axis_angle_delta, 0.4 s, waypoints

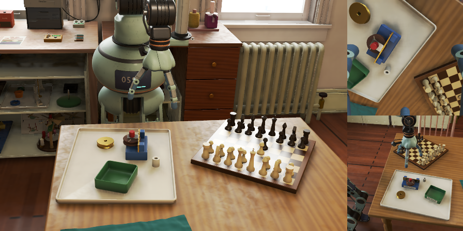R 496 57 186, 0 0 -100, 0 100 0, 142, tips 0 -82 147, 71 41 147, -71 41 147. Base. Camera 1693 -67 702, -89 13 -43, 12 99 4

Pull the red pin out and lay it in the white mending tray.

position: 0.5 -1.5 -0.5; rotation: 0.00 0.00 1.00 10.0; gripper: 12.4; thumb: 0.0 1.2 0.0; index: -1.1 -0.6 0.0; middle: 1.1 -0.6 0.0
base: 0.0 0.0 0.0
